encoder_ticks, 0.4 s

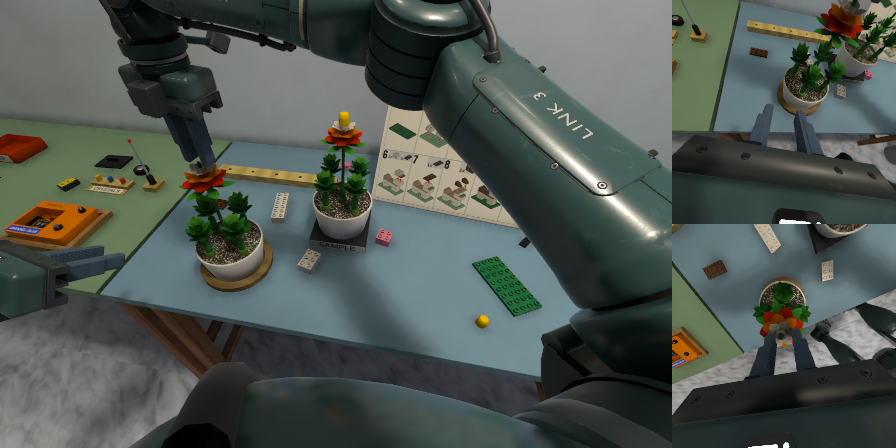R joints 108 -5 -96 50 -72 97 -83, 531 47 269, 0 -1 -100, -68 -74 0, 23. L joints 114 78 -124 132 -113 29 -154, 450 203 181, 61 -51 -61, -64 -77 1, 30. Torso joints 347. Base. Head -19 45. Camera 106 -26 497, 67 -23 -71, -33 -94 0
3280,1993,960,2612,1231,3147,1104,23,3347,2939,639,3545,760,2379,294,30,347,0,0,2048,1830,2561

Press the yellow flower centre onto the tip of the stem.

3304,2189,954,2912,1245,3112,1202,28,3347,2939,639,3545,760,2378,293,30,347,0,0,2048,1831,2560
